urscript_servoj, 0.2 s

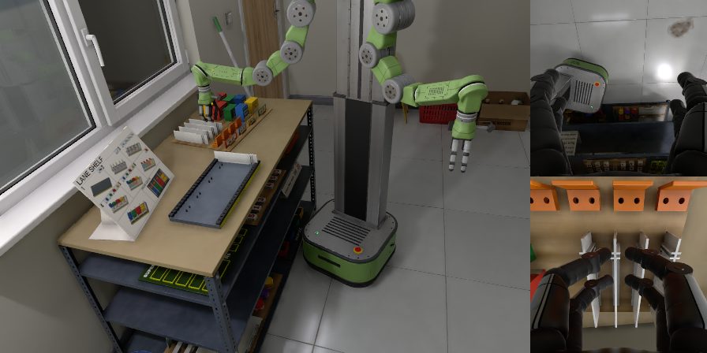R joints 62 17 25 59 136 126 59, 311 -635 107, 0 1 -100, 97 24 1, 14, tips 18 -15 146, 18 15 147, -18 15 147, -18 -15 147. L joints 68 -26 64 74 121 147 -113, 212 527 167, 0 0 -100, 97 26 0, 126, tips 18 74 147, 18 -74 147, -18 -74 147, -18 74 147. Torso joints 831. Base. Camera 1516 787 957, -61 -56 -56, -62 78 -10
servoj([1.0905, 0.2959, 0.4395, 1.0264, 2.3701, 2.2062, 1.0276]) # right
rq_move(227) # right
set_thumb([0.018, -0.015, 0.146]) # right
set_index([0.018, 0.015, 0.147]) # right
set_middle([-0.018, 0.015, 0.147]) # right
set_ring([-0.018, -0.015, 0.147]) # right
servoj([1.1949, -0.4524, 1.1195, 1.2917, 2.1111, 2.5638, -1.9642]) # left
rq_move(0) # left
set_thumb([0.018, 0.074, 0.147]) # left
set_index([0.018, -0.074, 0.147]) # left
set_middle([-0.018, -0.074, 0.147]) # left
set_ring([-0.018, 0.074, 0.147]) # left
set_torso([0.831])
set_base([0.000, 0.000, 0.0000])

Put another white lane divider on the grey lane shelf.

servoj([1.1801, 0.4810, 0.3169, 0.8751, 2.4502, 2.0548, 1.0428]) # right
rq_move(228) # right
set_thumb([0.018, -0.014, 0.146]) # right
set_index([0.018, 0.014, 0.147]) # right
set_middle([-0.018, 0.014, 0.147]) # right
set_ring([-0.018, -0.014, 0.147]) # right
servoj([1.1941, -0.4525, 1.1187, 1.2931, 2.1110, 2.5625, -1.9629]) # left
set_base([0.000, 0.000, 0.0002])
